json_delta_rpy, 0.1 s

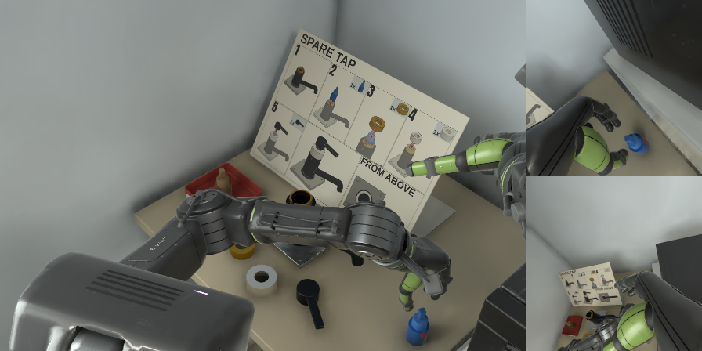R 456 64 492, -17 82 -55, 97 5 -22, 96, tips 15 -12 123, 21 106 124, 4 106 125, -13 107 122, -28 104 102. L 541 124 107, -1 -5 -100, -100 -1 1, 35, tips 15 -22 124, 23 -72 125, 7 -71 125, -10 -41 66, -21 -39 60. Base. Camera -17 -296 983, 39 62 -68, 84 -54 -1

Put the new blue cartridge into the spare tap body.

{"left": {"position": {"x": 0.2, "y": -2.4, "z": -0.7}}}
